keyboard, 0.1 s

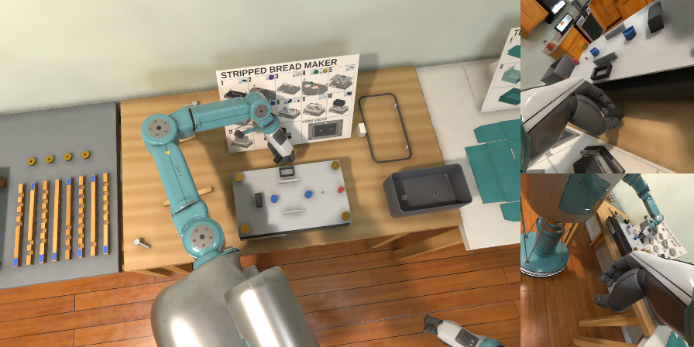R 452 1054 -84, 0 100 0, -75 0 67, 26, tips 15 26 124, 24 68 126, 7 67 125. L 59 1147 443, 0 100 0, -78 -1 63, 12, tips 16 -33 124, 24 -60 125, 7 -60 125. Base. Camera 1195, 0 95 32, 100 0 0

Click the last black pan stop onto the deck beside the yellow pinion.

L> d2 r21 x12
